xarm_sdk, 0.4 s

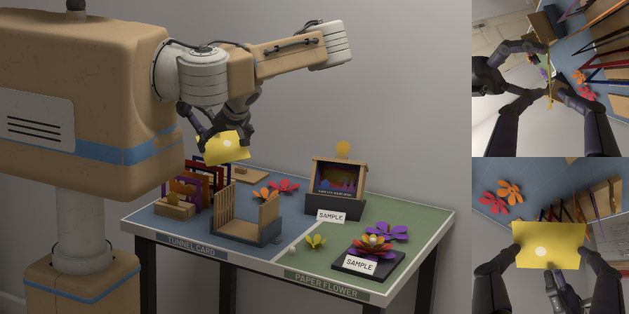R 459 -90 172, 45 44 -77, -77 64 -9, 95, tips 0 -58 146, 0 54 147. L 486 -52 192, -7 -84 -54, 46 45 -76, 21, tips 0 19 146, 0 -19 147. Base. Camera -1182 -966 807, 84 43 -34, 46 -89 3
right.set_servo_cartesian([458.9, -90.1, 172.3, -173.7, 38.9, -125.8])
right.set_gripper_position(641)
right.move_thumb(0.0, -57.9, 146.4)
right.move_index(0.0, 53.8, 146.6)
left.set_servo_cartesian([486.4, -52.0, 192.1, -125.3, 21.1, 161.2])
left.set_gripper_position(142)
left.move_thumb(0.0, 18.9, 145.9)
left.move_index(0.0, -18.8, 146.9)
base.move(0.0, 0.0, 0.0)

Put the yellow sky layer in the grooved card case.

right.set_servo_cartesian([458.9, -90.2, 172.3, -173.7, 39.0, -125.8])
right.set_gripper_position(542)
right.move_thumb(0.0, -53.9, 146.9)
right.move_index(0.0, 45.7, 146.9)
left.set_servo_cartesian([486.0, -55.6, 189.5, -125.3, 21.1, 161.2])
left.set_gripper_position(143)
left.move_thumb(0.0, 18.8, 145.9)
left.move_index(0.0, -18.9, 146.9)
